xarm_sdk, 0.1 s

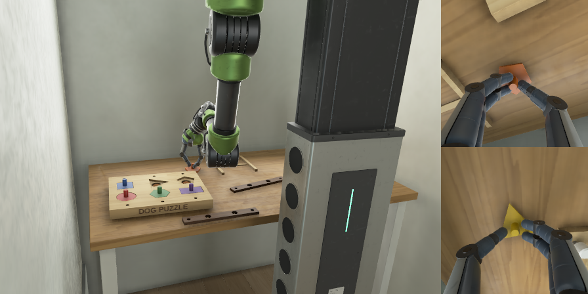R 538 -360 32, 0 0 -100, -100 -5 0, 23, tips 0 -20 145, 12 20 146, -12 19 146. L 567 204 30, 0 1 -100, 45 89 1, 7, tips 0 13 145, 12 -11 147, -12 -11 147. Base. Camera -799 534 563, 90 -30 -31, -30 -95 4
right.set_servo_cartesian([537.9, -359.7, 31.7, 179.9, -0.2, -87.1])
right.set_gripper_position(152)
right.move_thumb(0.0, -20.3, 145.3)
right.move_index(11.5, 19.6, 146.3)
right.move_middle(-11.5, 19.2, 146.3)
left.set_servo_cartesian([566.9, 204.3, 30.2, 179.6, 0.0, 153.3])
left.set_gripper_position(49)
left.move_thumb(0.0, 13.3, 145.1)
left.move_index(11.5, -10.9, 146.6)
left.move_middle(-11.5, -11.3, 146.6)
base.move(0.0, 0.0, 0.0)

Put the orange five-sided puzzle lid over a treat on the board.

right.set_servo_cartesian([537.9, -359.6, 31.8, 179.9, -0.2, -87.1])
right.set_gripper_position(156)
right.move_thumb(0.0, -19.8, 145.1)
right.move_index(11.5, 19.5, 146.4)
right.move_middle(-11.5, 19.3, 146.2)
left.set_servo_cartesian([565.8, 204.3, 40.1, 179.7, 0.0, 153.3])
left.set_gripper_position(0)
left.move_thumb(0.0, 7.3, 142.9)
left.move_index(11.5, -6.0, 144.5)
left.move_middle(-11.5, -6.4, 144.5)
